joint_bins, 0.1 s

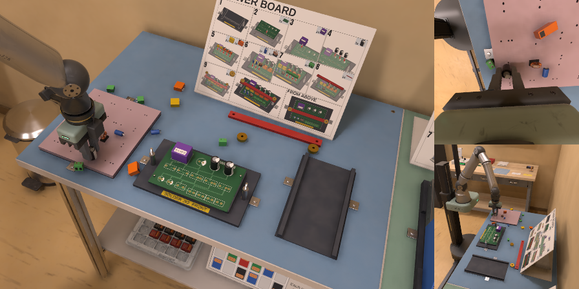R joints -13 28 -38 123 28 38 45, 433 -137 27, 0 0 -100, 100 2 0, 21. Torso joints 503. Base. Camera -4 -616 760, 61 22 -76, 40 -91 6

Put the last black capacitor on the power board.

129 130 128 125 127 132 128 0 128 128 128 128
